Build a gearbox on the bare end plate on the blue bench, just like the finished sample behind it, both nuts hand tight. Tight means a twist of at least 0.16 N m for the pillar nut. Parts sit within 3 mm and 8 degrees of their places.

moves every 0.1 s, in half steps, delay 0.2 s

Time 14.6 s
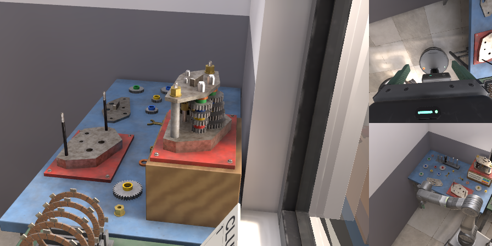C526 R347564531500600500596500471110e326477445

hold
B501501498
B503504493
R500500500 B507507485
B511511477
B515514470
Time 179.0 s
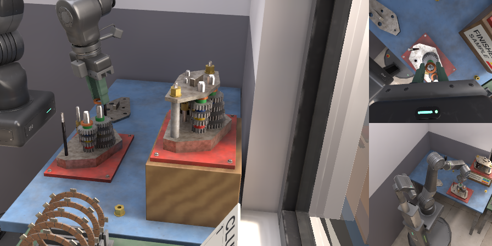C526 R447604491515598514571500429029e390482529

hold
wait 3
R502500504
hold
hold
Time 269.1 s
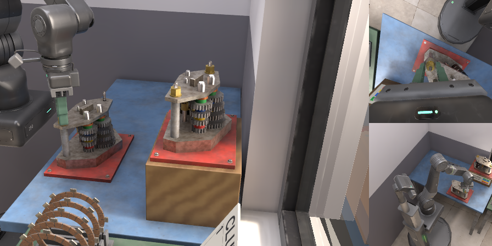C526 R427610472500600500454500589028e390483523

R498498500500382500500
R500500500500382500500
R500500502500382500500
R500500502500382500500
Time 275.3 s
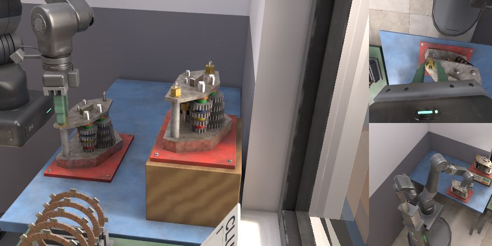C526 R427608472500600500493500600029e389483524

R521426519500474500500
R540450532500452500510
R559480546500432500500
R571504554500418500500
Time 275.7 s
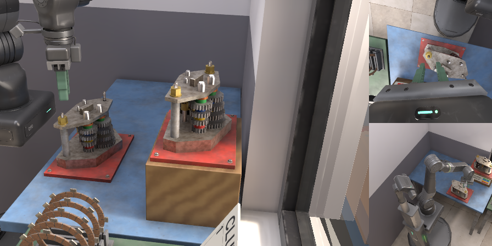C526 R430594475500600500480500598029e382480530

R577520559500410500500
R577532559502410500500
R577540559502410500500
R579546559500410498500
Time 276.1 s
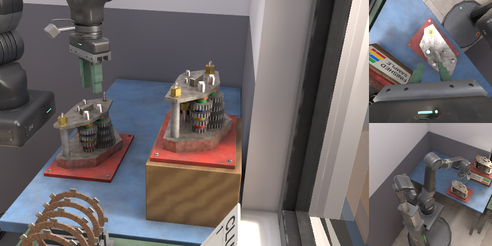C526 R445595486500600499427500569039e386481533

R576550561500410498500
R576552561502410500500
R577554559502410500500
R577558557500410498500
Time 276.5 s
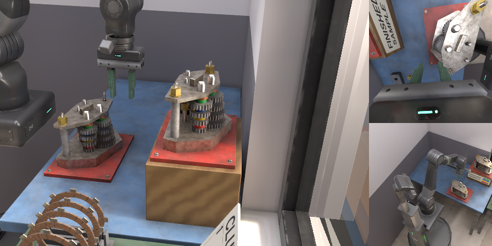C526 R462605499500600499400500509039e400485534

R577560559500410498500
R577562559500412498500
R577564559502412500500
R575566557502412500500
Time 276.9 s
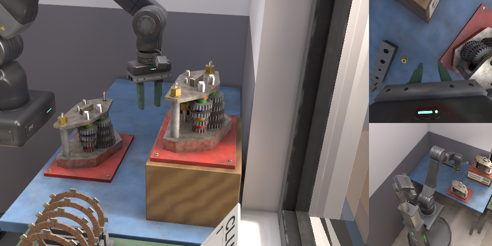C526 R479617511500600499417499445039e416492537

R569564554500416498500
R559558548500426498500
R542544533500448498500
R525530520500470498500
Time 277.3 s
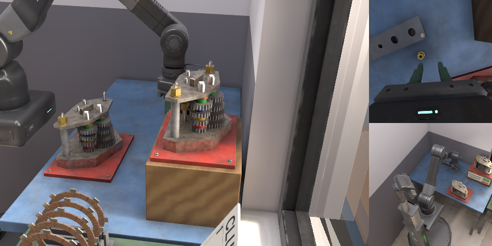C526 R495631523500600500466499406039e433504542

R509512509500486498500
R502502502
hold
hold
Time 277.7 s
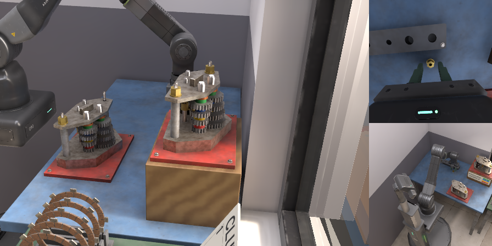C526 R500637527500600499486499401039e439510545

hold
hold
hold
R496498498
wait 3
R498494500500490500500
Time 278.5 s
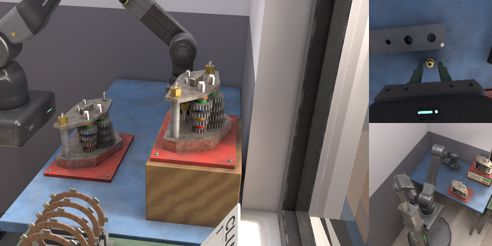C526 R499637526500600500485500401039e439510544

R498488500502476500500
R498486500502452500500
R498490500500432500500
R498496500498424500500
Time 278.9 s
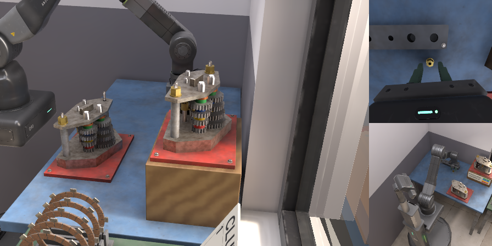C526 R499636526500600500498500400039e439509544

R498502500500426500500
R498508500500444500500
R498512500500466500500
R496518502500484500500
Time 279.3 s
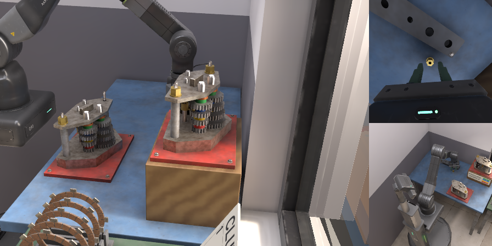C526 R499635526500600500549500413039e438509544

R498522500
R498522500
R498518500
R498512500
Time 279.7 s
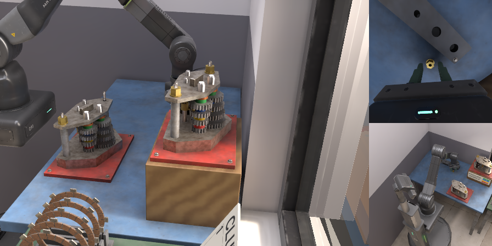C526 R499640526500600500558500419039e440511544

R498506500500500500462
hold
hold
hold
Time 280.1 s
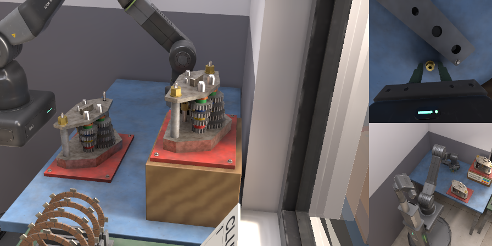C526 R499642526500600500558500419039e442513544

hold
hold
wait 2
R496486500500498500500
R490470497500490500500
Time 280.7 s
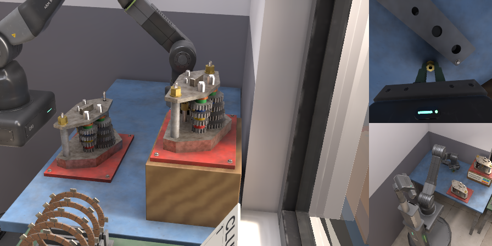C526 R499642526500600500558500419018e442513544

R471450490500470500500
R451434483500446500500
R435426476500428500500
R427426474500420500500
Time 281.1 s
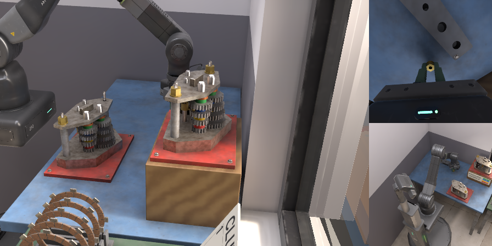C526 R495635525500600500570500429018e438509544

R423428473500416500500
R421430475500414500500
R421434475500412502500
R423438473498414502500
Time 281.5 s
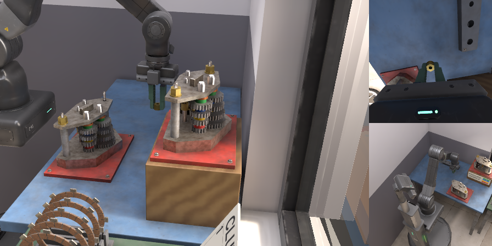C526 R480619520501600500598500481018e422495541

R423442473500414500500
R423446473500414500500
R423452473500414500500
R425460475500416502500
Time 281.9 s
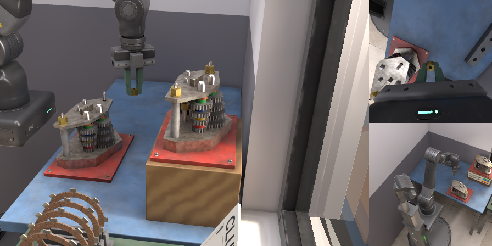C526 R464606514501600500590499544018e403486540

R437474480500428502500
R451490485500444500500
R471508490500464500500
R484518495498482500500
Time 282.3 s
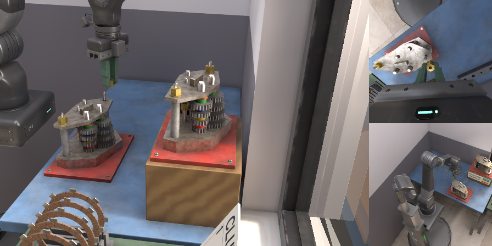C526 R449599509500600500552500585018e388480540

R494514498
R498506500
hold
hold
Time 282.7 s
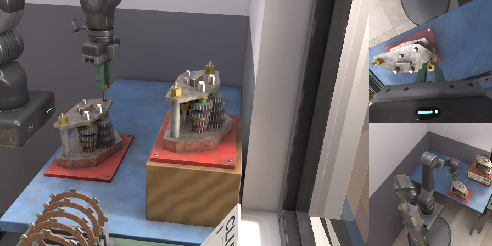C526 R446602508500600500541500591018e387480540

R500498502
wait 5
R500500500
hold
hold
hold
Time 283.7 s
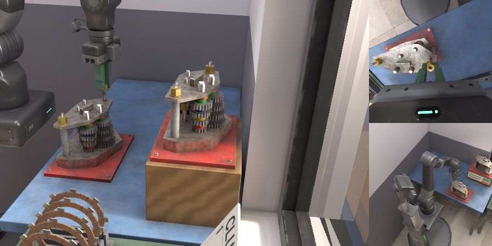C526 R446602508500600500542500591018e387480540

R498506502
R498512502
R500516502
R500520502
R498522500
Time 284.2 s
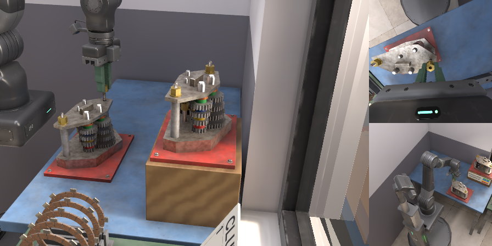C526 R446604508500600500542500591018e388480540

R498520500
R498516500
R500510502
R500504500
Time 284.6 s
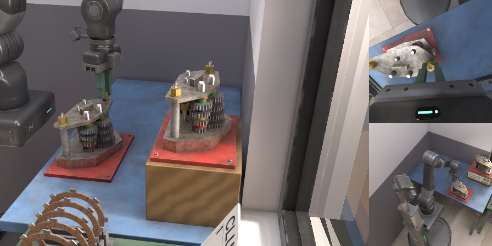C526 R446608508500600500542500591018e391481539

hold
hold
R500504500500546500500
R500504500502594500500
